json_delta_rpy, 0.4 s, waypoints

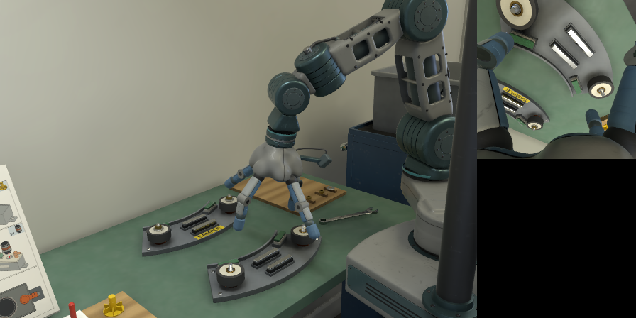R 330 243 121, 13 11 -98, -19 98 9, 145, tips 0 -82 158, 124 0 138, 0 82 158, -124 0 138. Camera -448 787 582, 80 -49 -34, -53 -85 -4

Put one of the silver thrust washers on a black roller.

{"arm": {"position": {"x": 56.4, "y": -69.4, "z": 30.0}, "rotation": {"roll": 1.9, "pitch": -8.4, "yaw": -0.2}, "grip": 0.70, "thumb": {"thumb_x": 0.0, "thumb_y": 18.7, "thumb_z": -0.5}, "index": {"index_x": -0.2, "index_y": 0.0, "index_z": 0.1}, "middle": {"middle_x": 0.0, "middle_y": -17.1, "middle_z": -0.5}, "ring": {"ring_x": 0.1, "ring_y": 0.0, "ring_z": 0.1}}}
